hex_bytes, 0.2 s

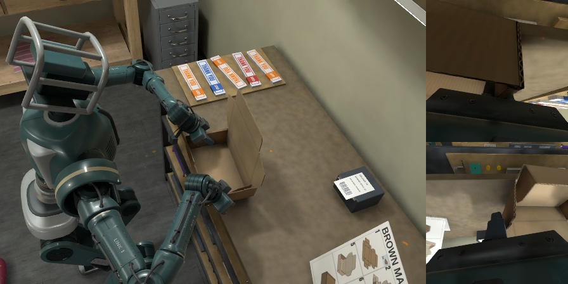R 99 1103 683, 46 84 29, -58 4 81, 0. L 44 1192 1005, 54 82 17, -27 -2 96, 9. Base. Camera 2039, 4 77 64, 100 -5 0

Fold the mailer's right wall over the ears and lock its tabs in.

74D8CB7F68AE7C79A0FEF800800800800800800F44800800800
